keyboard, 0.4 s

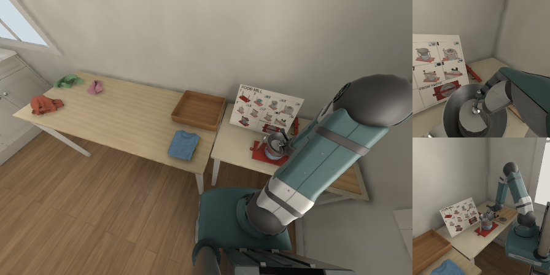R 455 677 433, -13 84 53, 97 -1 25, 1, tips 15 34 124, 16 55 126, 6 45 63. Base. Head 2 56. Camera 863, 0 83 55, 100 0 0

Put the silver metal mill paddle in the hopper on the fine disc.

> f18 w1 x1
